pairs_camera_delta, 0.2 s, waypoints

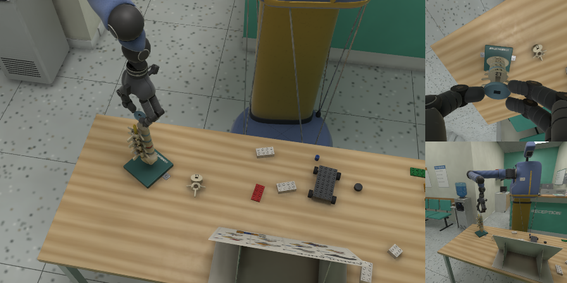R -228 -81 1416, -9 64 76, 76 54 -36, 33, tips 0 -29 159, 15 27 160, -15 26 160. Base. Camera 1415, -1 -56 -83

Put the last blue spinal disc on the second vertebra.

position x=+0 y=+3 z=+4 rotation rx=-0.1 ry=+0.0 rz=+0.0 grip=-15 thumb thumb_x=+0 thumb_y=+2 thumb_z=-1 index index_x=+0 index_y=-2 index_z=-1 middle middle_x=+0 middle_y=-2 middle_z=-1 | base forward=+0 left=+0 turn_left=+0.0
